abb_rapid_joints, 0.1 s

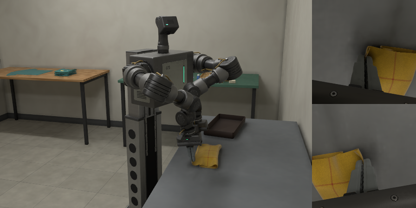R joints 95 34 -121 130 -62 -23 66, 408 -222 827, 14 7 -99, -90 -41 -16, 2. L joints 95 -21 -115 114 -72 -9 157, 324 -40 828, 15 7 -99, 90 40 16, 2. Torso joints 712. Base. Camera 1252 -1425 1487, -64 72 -26, 75 66 -2
T_ROB_R: MoveAbsJ [94.8,34.4,-120.7,130.2,-61.5,-22.8,65.9], vmax, fine, tool0;
T_ROB_R: g_MoveTo 2.1;
T_ROB_L: MoveAbsJ [95.5,-20.6,-115.1,113.7,-71.7,-9.4,157.1], vmax, fine, tool0;
T_ROB_L: g_MoveTo 2.4;
Set_torso [712.3];
Set_base [0.0,0.0,0.0];

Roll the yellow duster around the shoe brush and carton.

T_ROB_R: MoveAbsJ [93.1,34.7,-120.8,129.3,-60.6,-24.9,64.4], vmax, fine, tool0;
T_ROB_R: g_MoveTo 14.6;
T_ROB_L: MoveAbsJ [94.1,-21.4,-116.4,112.5,-72.4,-10.8,157.2], vmax, fine, tool0;
T_ROB_L: g_MoveTo 16.4;
Set_torso [713.2];
Set_base [0.1,0.0,0.0];
